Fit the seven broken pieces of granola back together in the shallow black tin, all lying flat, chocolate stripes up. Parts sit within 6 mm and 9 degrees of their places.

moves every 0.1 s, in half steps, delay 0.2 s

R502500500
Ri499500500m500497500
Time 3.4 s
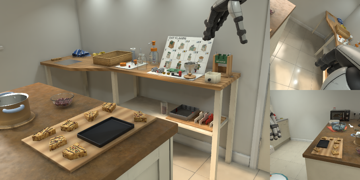C518 R583531494500600501441499581136t521485675i530648677m506649678r482650673l460647646e667467386

Ri497500500m500473498r500485502l500497502
Ri494500500m501438479r501441491l502469509
Ri493500499m502425446r502417458l509424494
Rm503448440r503433425l510416454
Rm502479459r502471437l506449436
R500498500m501496485l501487453
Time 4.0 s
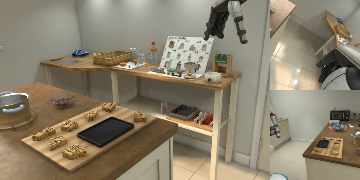C518 R583531494500600501441499581103t521484675i523645677m507572637r484571644l467584648e667467386

Rm500499491r501500493l500501482
Rr501500497l500502494
Rl501501496 B501503500
B503510500
Rl501500498 B507520500
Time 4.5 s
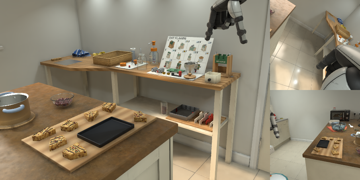C518 R583531494500600501441499581097t521484675i522643678m509562606r486557595l469555587e667467386

B510530500
B513539499
B516547499
B518553500
B520558500
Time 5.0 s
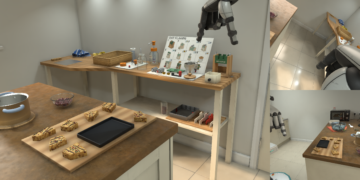C518 R568531489499600501441499581097t521484675i522643678m509562606r486557594l470555585e649467380

B521562499
B522564499
B521563500
B521563500
B520558499
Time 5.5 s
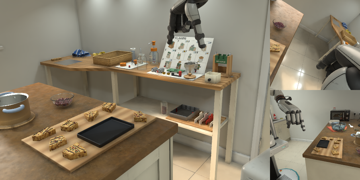C518 R535531479500600501441499581097t521484675i522643678m509562606r486557594l470555585e616467370

B519555499
B517549500
B513540500
B511533500
B508523500
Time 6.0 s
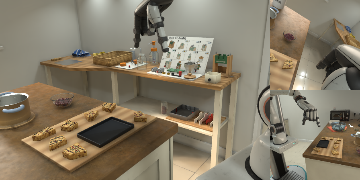C518 R505531470500600501441499581097t521484675i522643678m509562606r486557594l470555585e587467362

B505513500
hold
hold
hold
hold
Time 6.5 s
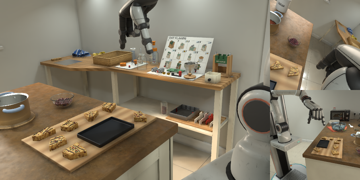C518 R496531468500600501441499581097t521484675i522643678m509562606r486557594l470555585e581467360

hold
hold
hold
R498492498498492498500t500504501i500497500
R495484493496480496500t500510501i500492500
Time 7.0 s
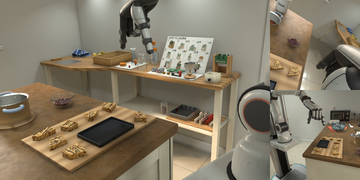C518 R496531468500600501441499581097t521484675i522643678m509562606r486557594l470555585e581467360

R489470487495462489500t500513501i500493499
R486458480496446485500t500511502i500496501m500500498r499501498l500500499
R483450476496436483500t500501500i500503499m500500499r499500500l500500499
R483450474496434481500t500503500i500497500
R484458478496444483500t500519501i500481501m500500498r500501498l500500498
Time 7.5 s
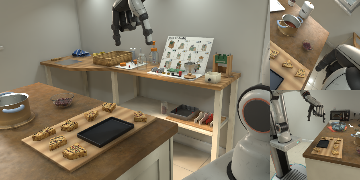C518 R494522463511599501415509552079t522498678i522635680m509562605r486557593l470555584e576466366

R490468483497460490500t500499499i500502499m500500501r500501500l500500501
R495482489498478496500t500502500i500500499m500500501l501500500
Rt500491499i500510498l501500501
R502500500498500500500
Rt500496499
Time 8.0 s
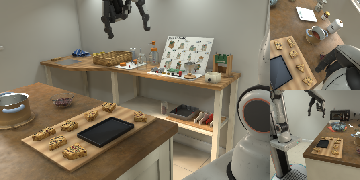C518 R492516460519598505404517523072t522503677i522631678m509562605r486557593l470555584e572465372

R500500500t500501500i500497500
R490504497500502500500t500508500i500491500
R474512495500504502500t500512500i500488500
R449530490500506504500t500511500i500488500
R427548485499508506500t500510500i500488500
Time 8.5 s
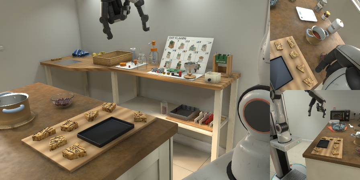C518 R489517459519598504405517525065t522507677i522625678m509562605r486558593l470555584e571465373

R414566482499510506500t500510500i500488500
R410574481499512508500t500509500i500488500
R408580481501512510500t500509500i500488500
R410582481501512510500t500509500i500495500
R410586481501512510500t500510500i500495500
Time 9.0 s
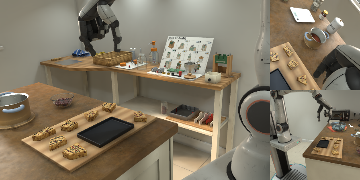C518 R466534455515599501407514534040t522522677i522606678m509562605r486558593l470555584e565465379

R408592481501512510500t500502499i500495499
R412594482501510510500t501513497i502481496m500500497r500500497l500500498
R412596482501510510500t500503500i500498500m500500501r500499500l500500501
R412598482503512510500t500510499i500494499m500500499r500500499l500500499
R410600481503512510500t499496501i498508502m500500502r500500502l500500501
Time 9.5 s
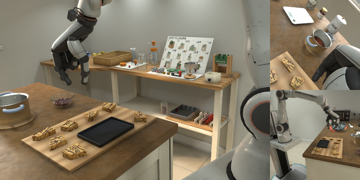C518 R440559450509600499410509543019t522536675i523592676m509562604r486557592l470555583e551468386

R410602481503512512500t500497501
R414602482503510512500l501500501
R429584484503508510500
R449560488501506508500
R477530493501504506500
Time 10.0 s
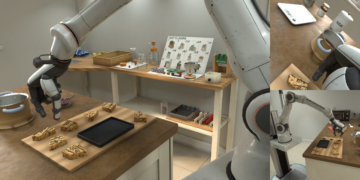C518 R416586445503600499415503552026t522533677i521599678m509562605r486557594l470555585e530477393

hold
hold
R502496500
R502500500
R500504500
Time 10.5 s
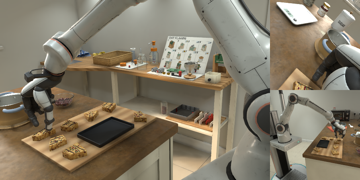C518 R413590444500600500415500553026t522533677i521599678m509562605r486557594l470555585e527479393

R500512500
R500520498
R502528498
R502528498
R502524500
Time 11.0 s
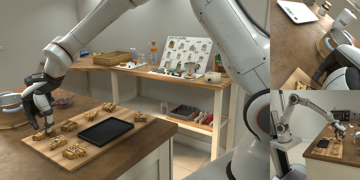C518 R412594444500600500415500553027t522533677i521599678m509562605r486557594l470555585e525480394

R504514498
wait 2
Ri500503501
R504514498t499500500
R506516499
R502498500500500500500t499501500i499504501
hold
Ri500504500
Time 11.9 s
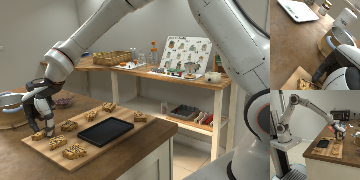C518 R412596444499600500415499553026t522533677i522598678m509561605r486557594l470555585e525481394

Ri500501500
hold
Ri499500500
Rt501503500i500497500
R504498496500498500500t501505500i500494500
R505496495498494500500t500505500i500494500
R505496493t500505500i500493499
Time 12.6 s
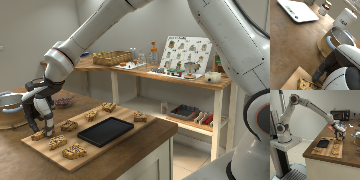C518 R412596444499600500415499553023t521536677i521600679m509561605r486557594l470555585e525481394

R505496495t500504500i500493500
Rt500504500i500494500
Rt500504500i500498500
Rt500503499i500496499r500500499
Rt500506498i501492498m500500496r500500496l500501497
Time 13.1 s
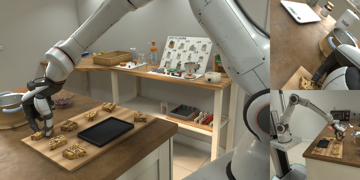C518 R412596443499600500414500551015t521541677i522592679m509561605r486557594l470555585e526480394

Rt500507498i501491498l501500496
Rt500508498i501491498m500500495r500500496l501501496
Rt501509498m500500495r500500496l501501496
Rr500500496
Rt501508498m500500496r500501496l500501497
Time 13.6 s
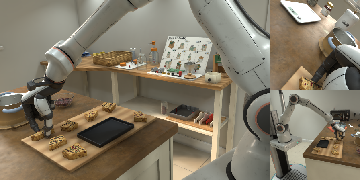C518 R412596443499600499414500551014t521541677i522591678m509562599r486557588l470557580e525480394

Rm500500496r500501496l500501497
hold
Rm500500496r500501496l500501497
R504496498
Rm500501496r499501497l500501497
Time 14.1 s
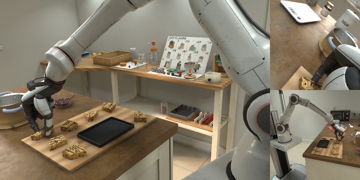C518 R412596443499600499414500551014t521541676i522591678m509562593r486558583l469558575e525480394

R504496498
Rm500502498r499502499
hold
hold
R504484500
R504468500
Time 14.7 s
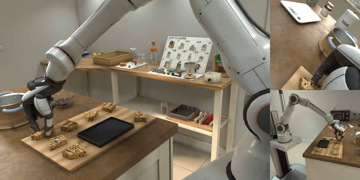C518 R412595443499600499414500551015t521541676i522591678m509564589r485560580l469559572e526480394

R504456500500502500500
R506458501500506498500
R518466500500516498500
R530474503500530500500
R540484505500540500500
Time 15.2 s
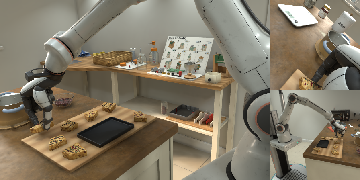C518 R413587443500600499416500554015t521542676i522591678m509564589r485560580l469559572e530477392

R544492505502546498500
R548496506502552498500
R559496509502566498500
R569498512500578496500
R575498511500584496500
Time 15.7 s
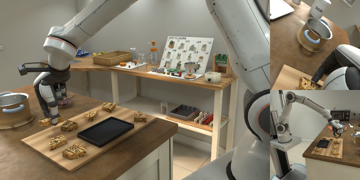C518 R424584445499600499446500584015t521542676i522591678m509564589r485560580l469559572e534474387

R575498511502584496500
R575500511502582496500
R575500511500584496500
R577502511498584496500
R575504509498582496500
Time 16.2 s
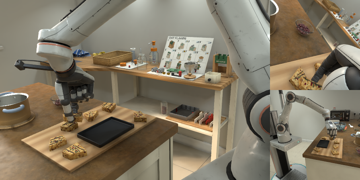C518 R444584448498600500521500598015t521542676i522591678m509564589r485560580l469559572e531475386

R577508509498584496500
R573510511498580496500
R559512509498564496500
R542514505498546496500
R522510501498524496500
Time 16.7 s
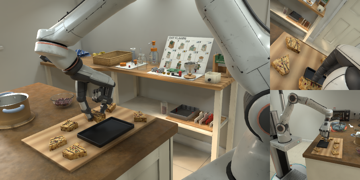C518 R463586452498600501582501557015t521542676i522591678m509564589r485560580l469559572e527479392

R510502499
hold
hold
hold
hold
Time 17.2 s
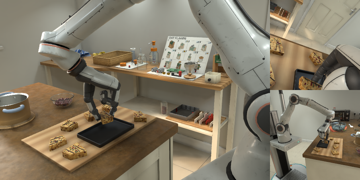C518 R467587452500600500590500544015t521542676i522591678m509564589r485560580l469559572e525481394

R506502499
R508504497500502502500
R508508499
R506512499
R504518498
R504518498
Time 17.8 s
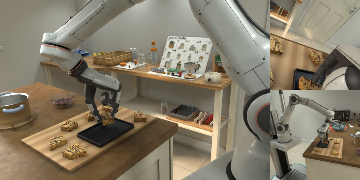C518 R468589452499600500590501543015t521542676i522591678m509564589r485560580l469559572e525481394

R504518500
R502514500t501506499i501494498r500501499
R502512500t500502500i500498500
R504510498t500499500i500501500r500499500
Rt500499500i500501500r500499500
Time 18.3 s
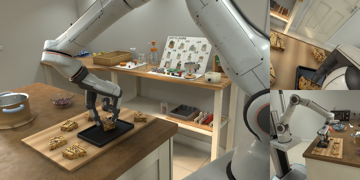C518 R468594451499600500590501543015t522541677i522591678m509564589r486561580l469559572e523482395

Rt500498500i500502500
R502500500t500498500i500503500
Rt500497500i500504500
Rt500498500
R502496500t500500499i499504500
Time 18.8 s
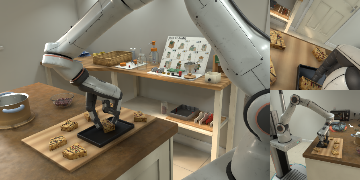C518 R468595451499600500590501543020t521538677i522594678m509564589r486560580l469559572e523482395

R504484500
R504472500t500501500i500502500m500499503r500499502l500499502
R506462501500498500500i500499500m500498509r501496504l500499504
R510458503500492500500t500496501i500502500m500497511r501498508l500497508
R523464513500476500500t500490500i500508500m500497507l500499506
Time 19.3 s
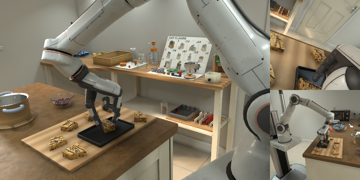C518 R468591452499600500590501544021t521538676i521597678m509563593r486558582l468558574e525481394

R540476521500458500500t500485500i500513500m500499505r499500504l501500503
R555484531500442500500t500488500i500511500m500500503r499500503l501500502
R562490535502432502500m499502504r499500503l501500502
R566498536502428502500m499502503r500500503l500500502
R566502536502428500500r500500503l500500502
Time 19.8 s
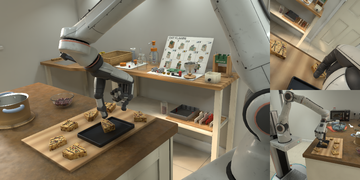C518 R478585458499600499564501577042t521522677i521611678m509561603r486557590l469557581e542471388

R566506536502428500500m500500501r500500503
R565510534502428500500l501499501
R553514526502442502500l501499501
R538514521502460502500l501499501
R519508510502480500500
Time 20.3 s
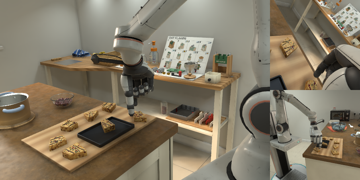C518 R494587468499600499504501600044t521521677i521612678m509562605r486557594l470556584e564466379

R508502503502494500500
hold
R502498500502500500500
hold
hold
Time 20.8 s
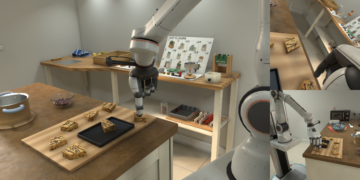C518 R497589469499600500495500600044t521521677i521612678m509562605r486557594l470556584e566465378

R500500500
hold
R502504500
R502512500
R502520502
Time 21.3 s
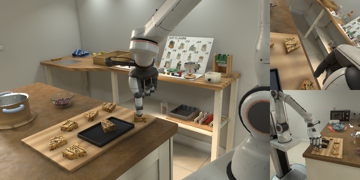C518 R497589469499600500495500600044t521521677i521612678m509562605r486557594l470556584e565465378

R502524502
R502524500t500506500i500495500
R502520498
R502512498t500505500i500494500
Rt500505500i500494500
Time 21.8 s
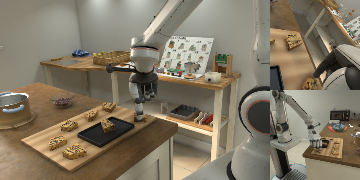C518 R497595469499600500495500600038t521526677i521608678m509562605r486557594l470556584e562466381

Ri500494500
Rt500501500i500498500
Rt500504499i500495499m500500499r500501498l500500499
Rt501508498i501492498m500500495r500500496l501500496
Rr500500496l501501496
Rt501509499i501492499m500500495r500500496l501501496
Rt500508499m500500496r500500496l501501496
